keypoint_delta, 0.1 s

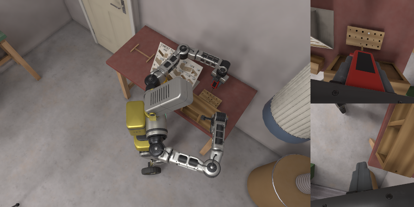R 350 1299 431, 0 100 0, 15 0 99, 0. L 428 1307 790, -1 100 -1, 73 0 -69, 42. Base. Camera 1580, -2 90 43, 100 2 0

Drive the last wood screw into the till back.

R500501500 L530545503496501509507501492 B500500500
